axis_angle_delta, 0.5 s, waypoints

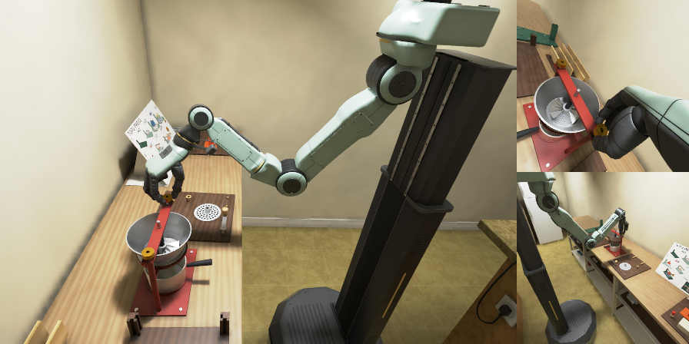R 701 -1 253, 1 0 -100, 91 42 1, 20, tips 19 35 148, 30 74 150, 7 74 149, -13 52 68. Base. Camera 561 740 809, -15 -83 -53, -99 14 7

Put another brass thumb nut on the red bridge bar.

position: 0.0 0.0 -0.5; rotation: 0.04 -0.04 -1.00 8.5; gripper: 0.5; thumb: 0.2 2.2 -0.7; index: -0.2 -1.2 -0.4; middle: 0.0 -1.0 -0.4; ring: 0.0 -0.1 0.1
base: 0.0 0.0 0.0
